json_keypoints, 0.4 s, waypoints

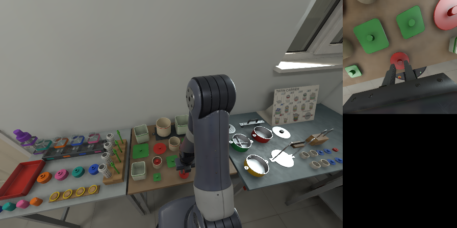R 318 14 46, 0 0 -100, 2 -100 0, 25. Base. Camera 23 140 769, 73 -12 -67, -16 -99 0
{"arm": {"points": [318.6, 13.4, 165.6, 317.9, 36.2, 45.7, 318.7, -8.5, 45.5]}, "base": [0.0, 0.0, 0.000]}

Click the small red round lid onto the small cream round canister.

{"arm": {"points": [319.3, 14.1, 141.4, 318.6, 36.9, 21.5, 319.4, -7.8, 21.3]}, "base": [0.0, -0.2, 0.000]}
